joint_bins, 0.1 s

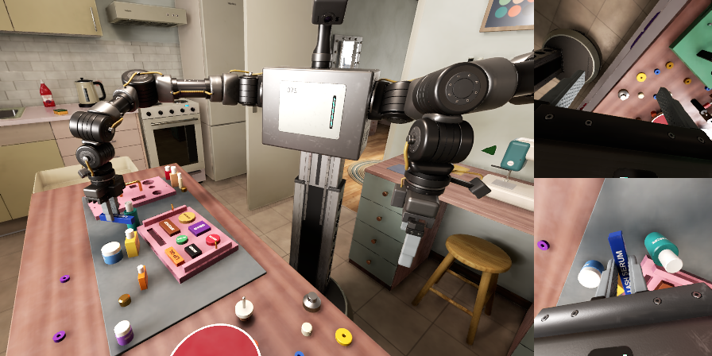R joints 96 49 -117 75 -69 9 9, 559 -484 947, 1 -1 -100, -95 -31 -1, 17. L joints 117 48 -115 121 -78 13 70, 451 330 1083, 0 0 -100, 100 0 0, 110. Torso joints 811. Base. Camera 947 266 1413, -80 -41 -43, -46 89 2

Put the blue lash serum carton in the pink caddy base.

130 128 127 141 128 124 153 31 128 128 128 128 128 127 128 255 129 128 128 128
